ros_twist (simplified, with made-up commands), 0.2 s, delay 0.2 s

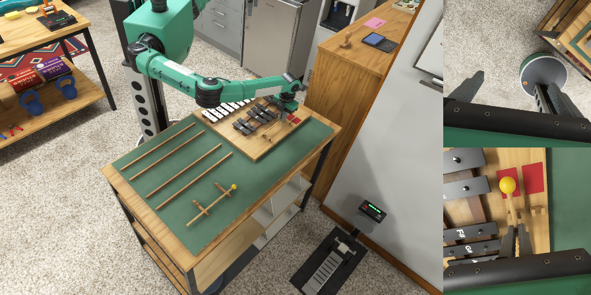R 718 -147 67, 0 0 -100, 89 -45 0, 6. L 403 398 310, 0 0 -100, 0 -100 0, 110. Base. Camera 788 -1220 1054, -22 62 -76, 94 33 0

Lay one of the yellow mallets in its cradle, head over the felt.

right_twist: {linear: {x: 0.002, y: 0.000, z: -0.033}, angular: {x: 0.00, y: 0.00, z: 0.00}}
right_gripper: {position: 0.000}
left_twist: {linear: {x: 0.000, y: 0.000, z: 0.000}, angular: {x: 0.00, y: 0.00, z: 0.00}}
left_gripper: {position: 0.110}
cmd_vel: {linear: {x: 0.000, y: 0.000}, angular: {z: 0.00}}
